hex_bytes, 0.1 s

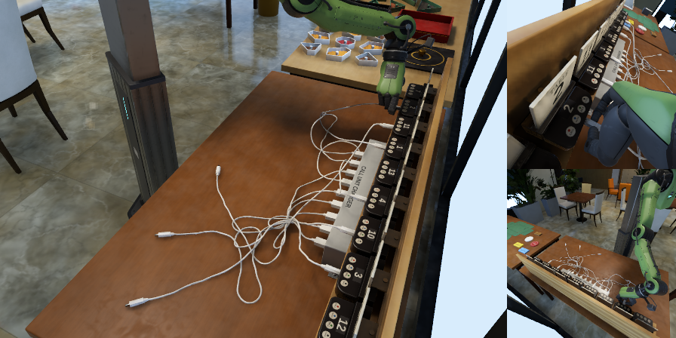R 410 618 983, 23 97 8, -44 17 -88, 1, tips 15 36 105, 18 59 108, 6 45 63, -10 43 55. Base. Camera 1536, 0 65 76, 100 -1 0

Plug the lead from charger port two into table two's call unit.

8018037E67FD806809F3C7FF7F37FA7FD8117FE800800800800800800800800800
